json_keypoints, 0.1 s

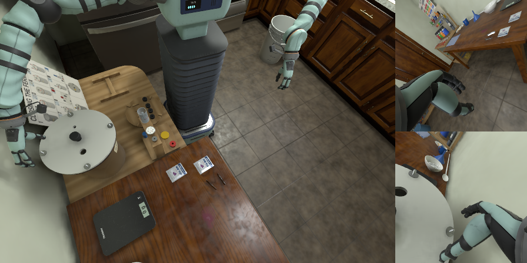R 403 -738 251, 0 0 -100, 91 -41 0, 81, tips 13 -11 103, 18 89 104, 3 89 105. L 411 288 223, 0 0 -100, -97 26 0, 32, tips 13 -17 104, 17 -61 105, 3 -62 105. Base. Camera 788 -346 868, -38 23 -90, 38 92 7
{"right": {"points": [403.5, -737.6, 370.9, 357.0, -717.2, 251.1, 449.0, -757.9, 250.7], "thumb": [12.6, -10.5, 103.0], "index": [17.7, 89.2, 104.2], "middle": [3.1, 89.1, 105.1]}, "left": {"points": [411.4, 287.6, 343.0, 385.7, 294.4, 223.1, 436.3, 280.7, 222.9], "thumb": [12.5, -16.7, 104.4], "index": [17.5, -61.4, 105.1], "middle": [3.3, -62.1, 105.4]}, "base": [0.0, 0.0, 0.000]}

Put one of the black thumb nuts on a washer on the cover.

{"right": {"points": [402.5, -733.5, 372.4, 355.9, -713.0, 252.7, 447.9, -753.6, 252.1], "thumb": [12.7, -7.1, 103.5], "index": [17.7, 86.7, 104.7], "middle": [3.1, 87.7, 105.1]}, "left": {"points": [411.5, 287.5, 343.0, 385.5, 294.3, 223.1, 436.4, 280.5, 222.9], "thumb": [12.5, -16.4, 103.7], "index": [17.4, -61.3, 105.0], "middle": [3.3, -62.3, 105.4]}, "base": [-0.1, 0.0, 0.000]}
